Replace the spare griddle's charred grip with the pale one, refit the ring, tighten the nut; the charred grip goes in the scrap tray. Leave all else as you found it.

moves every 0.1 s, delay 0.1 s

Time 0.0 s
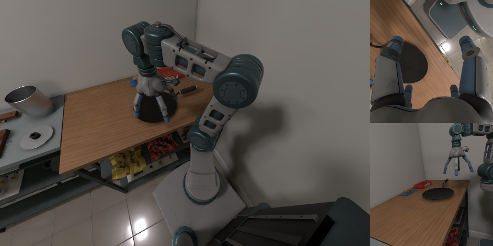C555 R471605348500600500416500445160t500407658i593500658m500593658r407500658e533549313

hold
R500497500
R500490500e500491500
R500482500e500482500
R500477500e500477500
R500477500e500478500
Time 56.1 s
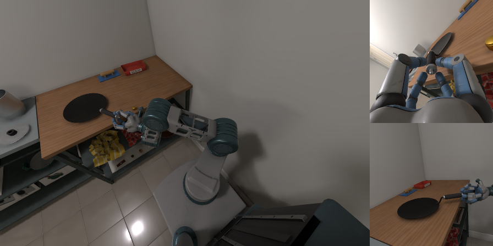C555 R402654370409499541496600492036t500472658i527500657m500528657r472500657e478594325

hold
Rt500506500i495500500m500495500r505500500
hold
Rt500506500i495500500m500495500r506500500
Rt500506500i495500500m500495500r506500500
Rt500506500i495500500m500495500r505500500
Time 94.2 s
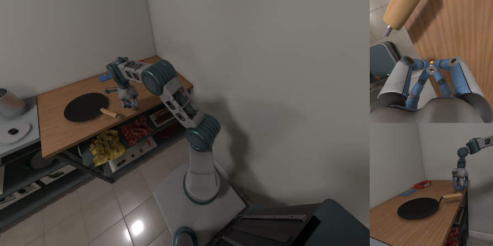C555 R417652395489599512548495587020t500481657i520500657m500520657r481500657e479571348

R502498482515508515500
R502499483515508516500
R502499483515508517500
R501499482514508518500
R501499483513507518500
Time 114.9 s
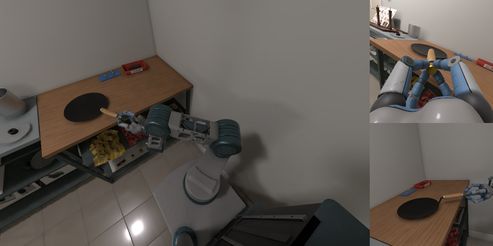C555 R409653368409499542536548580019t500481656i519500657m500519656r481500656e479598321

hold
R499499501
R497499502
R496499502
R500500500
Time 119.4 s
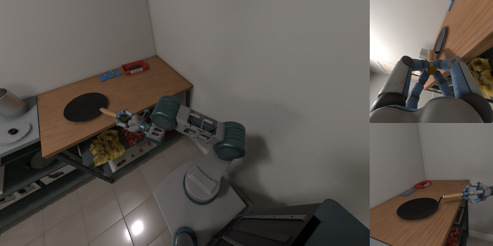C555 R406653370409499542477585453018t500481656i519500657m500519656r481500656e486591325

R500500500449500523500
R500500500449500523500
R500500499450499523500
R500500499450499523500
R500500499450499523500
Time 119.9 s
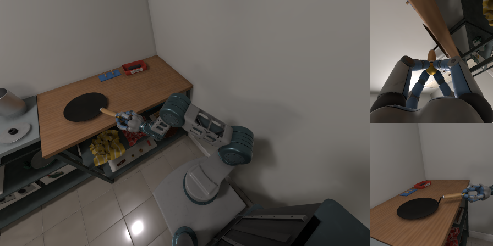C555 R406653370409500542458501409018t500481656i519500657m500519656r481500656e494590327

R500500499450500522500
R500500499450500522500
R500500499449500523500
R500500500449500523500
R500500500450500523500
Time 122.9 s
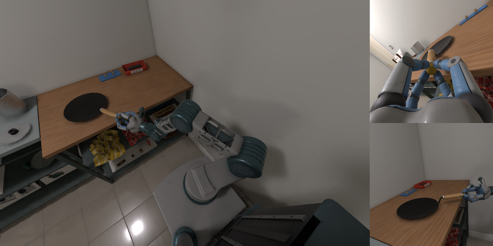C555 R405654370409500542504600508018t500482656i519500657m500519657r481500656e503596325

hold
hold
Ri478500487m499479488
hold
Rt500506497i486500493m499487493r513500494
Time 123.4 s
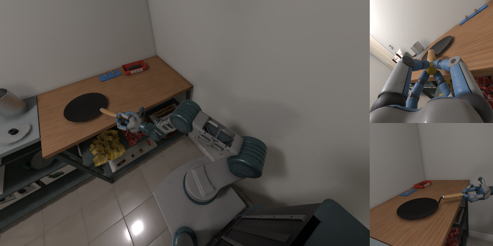C555 R405654370409500542504600508018t500482656i519500657m500519656r481500656e503596325

Rt500501500i498500499m500498499r502500499
Rt500498500i502500500m500502500r498500500
Rt500496500i504500500m500503500r496500500
R500500500t500493500i507500500m500506500r493500500
Rt500493501i507500500m500507500r493500500
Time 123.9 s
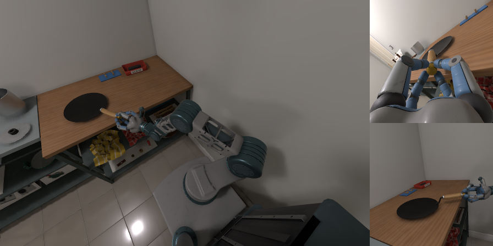C555 R405653370409500542503600508025t500479656i522500657m500523657r478500657e503596325

Rt500495501
Rm500503500
Rt500498500
Rt500499500
R500500500504500498500
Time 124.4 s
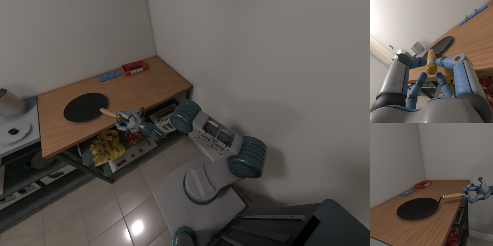C555 R405654370409500541503600508037t500472657i528500657m500529657r472500657e503596325

R500500500514501494500
R500500500526501489500
R500500500537500483500
R500500501545500479500
R500500500548500478500
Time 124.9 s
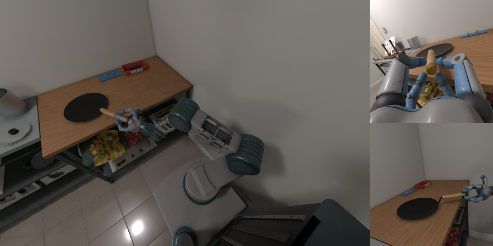C555 R405654370409500542522585548038t500472657i528500657m500529657r472500657e502595325

R500500500549500477500
R500500500549500477500
R500500500549500478500
R500500500549500478500
R500500501549501477500
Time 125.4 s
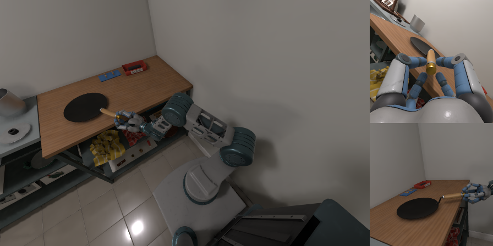C555 R406654370409500541541504591038t500472657i528500657m500529657r472500657e496590328

R500499501549501478500
R500500500549500478500
R500501501549500477500
R500500501549501477500
R500499500549501478500
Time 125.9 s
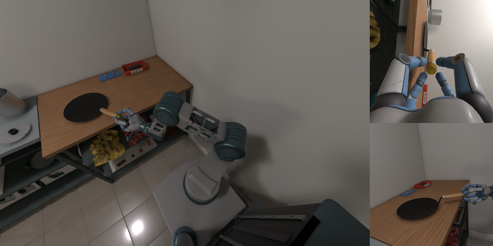C555 R406654370409500541524418553038t500472657i528500657m500529657r472500657e489589328

R499500500549500478500
R499500501549501478500
R500500501549501478500
R500499500549501479500
R500501500549500478500
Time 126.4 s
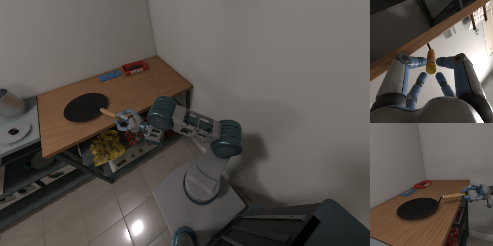C555 R405654370409500541485407467038t500472657i528500657m500529657r472500657e483591325

R500500500549500478500
R500500500549501478500
R499500501549501479500e497507498
R499500500549500479500e500504499
R501499500549500478500e501500499
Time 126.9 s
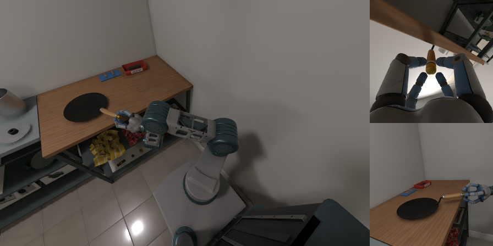C555 R405653370409500542459478411038t500472657i528500657m500529657r472500657e477595323

R500500500549500478500e501500500
R500500500550500478500e502501499
R500500500550500478500e501501500
R500499500549500478500e499501499
R500500500549501478500e501500500
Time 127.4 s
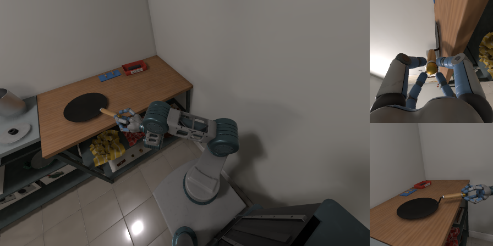C555 R405653370409500541470570435038t500472657i528500657m500529657r472500657e477596323

R500500500549501477500e500498500
R500499500550500477500e499499500
R500501501549500477500e499500501
R500499500549500478500e500500501
R500500500549500478500e499502500
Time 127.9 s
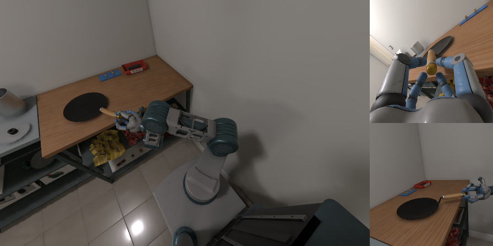C555 R405653370409500542507598516038t500472657i528500657m500529657r472500657e477595323

R500500500545500480500e498504499
R500501500537500483500
R500500500526500488500e497502500
R500500500512500494500
R501499500503500499500
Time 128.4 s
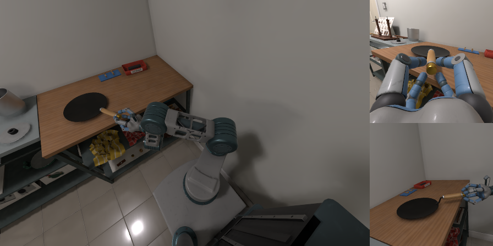C555 R405653370409500542533562571038t500472657i528500657m500529657r472500657e476597323

R500500500
hold
Rt500503500i498500500m500498500r502500500
Rt500504500i496500500m500496500r504500500
Rt500504500
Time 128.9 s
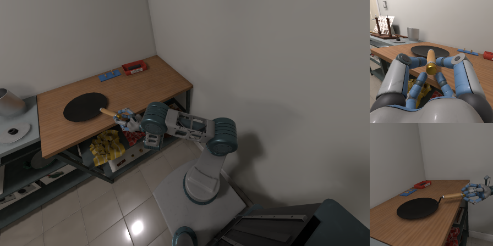C555 R405653370409500542533562572036t500473657i527500657m500528657r473500657e476597323

Rt500505500i496500500m500496500r504500500
Rt500504500i496500500m500496500r504500500
Rt500505500i496500500m500496500
Rt500505500i496500500m500496500r504500500
Rt500505500i496500500m500496500r504500500
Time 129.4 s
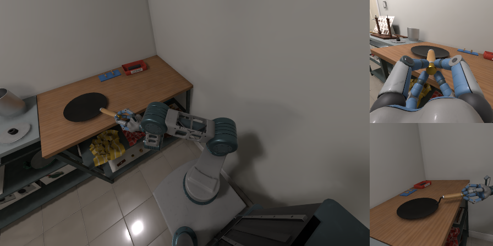C555 R405653370409500542533562572023t500480657i522500657m500522657r478500657e476597323

Rt500499500i496500501m500501501r501500501
Rt500504498i496500498m500496498r504500498
Rt500514492i481500489m500480489r520500489
Rt500524487i469500479m500467479r533500479
Rt500524486i467500477m500465477r534500477
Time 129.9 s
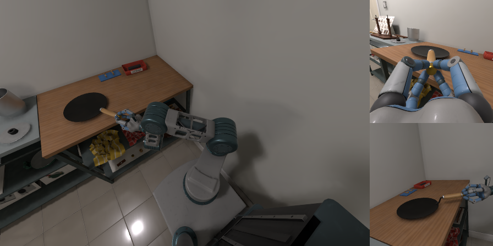C555 R405653370409500542533562572018t500482657i518500657m500520657r480500657e476597323

R501500500492500504500t500525484i465500474m500463474r536500474
R501500500481500509500r536500474
R501500500468500514500
R501500499458500519500
R501500499452500522500
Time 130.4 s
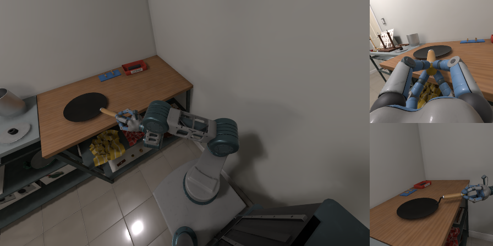C555 R405653370409500542521586547017t500483656i518500656m500519656r481500656e478595323

R501500499451499522500
R501500500450499522500
R502500500450500523500
R501499499450500523500
R501500499450499523500
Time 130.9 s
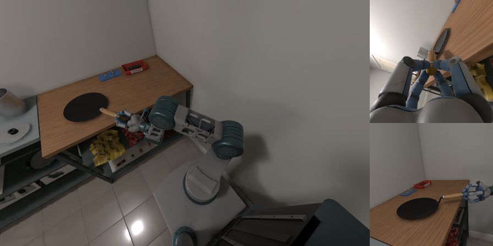C555 R405653370409499542482591462017t500483656i518500656m500519656r481500656e484591325

R501500499450499522500
R501499500450500522500
R501499499450500523500e517498506
R501499499450500523500
R501499499450499523500
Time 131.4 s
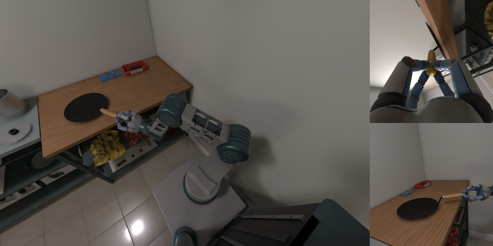C555 R405656370409500542458515410017t500483656i518500656m500519656r481500656e492591327

R501499499450499523500
R501498499450499523500
R501498499450500523500
R500498499450500523500
R501498499451500523500e512507494
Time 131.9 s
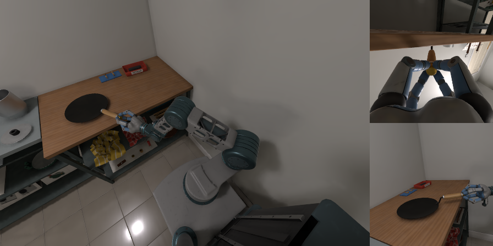C555 R405656370409500542472425440017t500483656i518500656m500519656r481500656e498594327

R501498500451500523500
R501498500450499523500e504501499
R501498500450499523500e499497503
R500498500450500523500
R500498500451500523500e500500499
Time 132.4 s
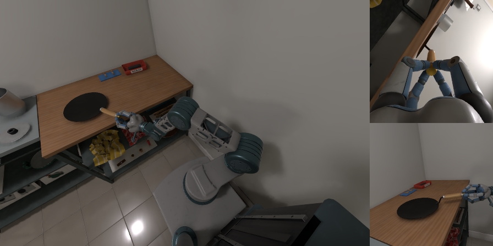C555 R405654370409500541510403523017t500483656i517500656m500519656r481500656e501594326

R500498500451500523500
R500499500451500523500e500499500
R500499500451500523500e498498502
R500499500450500523500t500524486e498497501
R500499500450500523500
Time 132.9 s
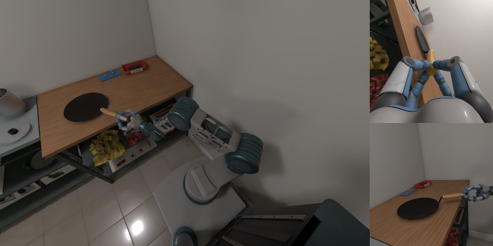C555 R405653370409500542540468586017t500483656i517500656m500519656r481500656e501594326

R500500500451500523500e500501499
R500500499451500523500e499499501
R500500499451500523500
R500500500451500523500e500500501
R500500500451500523500
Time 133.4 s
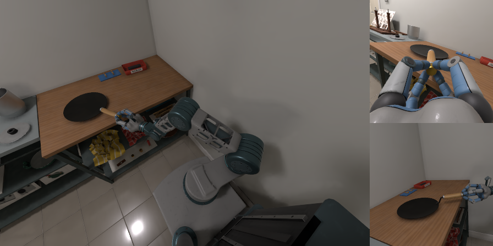C555 R405653370409500542533561572017t500483656i517500656m500519656r481500656e501594326

R500500500452500522500
R500500500459500519500
R500500500468500515500
R500500500481500509500
hold
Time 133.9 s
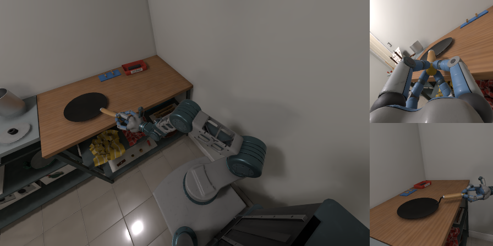C555 R405653370409500542505599511017t500483656i517500656m500519656r481500656e503595325

hold
R500500500500500500500
hold
hold
hold
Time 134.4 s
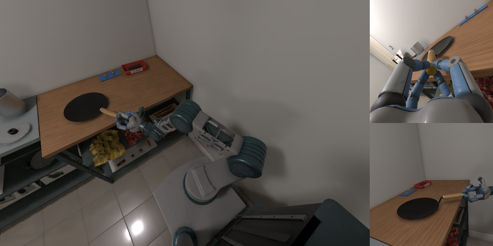C555 R405653370409500542503600508017t500483656i517500656m500519656r481500656e503596325

hold
Rt500521487i468500478m499466477r533500477
Rt500510495i484500492m500484492r516500492
Rt500499500i501500500m500501500r499500500
Rt500498500i503500500m500503500r497500500
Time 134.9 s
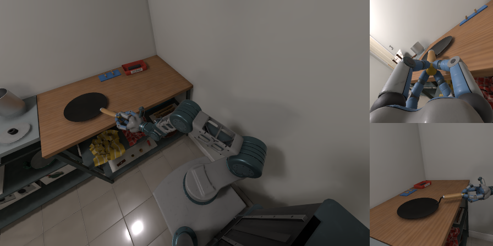C555 R405653370409500542503600508018t500482657i518500656m500520656r481500657e503596325

Rt500496500i504500500m500504500r496500500
Rt500491500i508500500m500508500r492500500
Rt500490500i508500500m500508500r492500500
R500500500t500494501i506500501m500504501r495500501
hold
